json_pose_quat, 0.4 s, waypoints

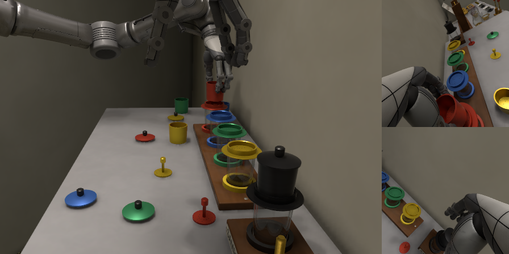R 685 -120 295, 0 0 -100, 94 34 0, 104, tips 9 -10 133, 25 112 135, 7 113 135, -11 113 131. L 731 360 159, -1 0 -100, -49 87 0, 47, tips 13 -18 134, 26 -81 135, 6 -82 135, -11 -47 60. Camera 704 -570 344, -4 95 -32, 100 5 2
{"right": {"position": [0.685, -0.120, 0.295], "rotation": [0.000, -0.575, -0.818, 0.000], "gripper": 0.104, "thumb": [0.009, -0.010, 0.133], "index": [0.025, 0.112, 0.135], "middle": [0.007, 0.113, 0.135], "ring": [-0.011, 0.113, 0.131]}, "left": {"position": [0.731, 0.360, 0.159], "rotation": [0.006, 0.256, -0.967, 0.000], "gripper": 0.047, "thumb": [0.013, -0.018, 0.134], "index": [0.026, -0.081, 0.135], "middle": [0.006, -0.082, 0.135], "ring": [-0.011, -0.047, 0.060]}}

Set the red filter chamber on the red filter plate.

{"right": {"position": [0.684, -0.120, 0.296]}, "left": {"position": [0.731, 0.360, 0.157], "rotation": [0.000, 0.260, -0.966, 0.001], "gripper": 0.033, "thumb": [0.012, -0.031, 0.132], "index": [0.025, -0.075, 0.134], "middle": [0.006, -0.076, 0.133], "ring": [-0.011, -0.046, 0.060]}}
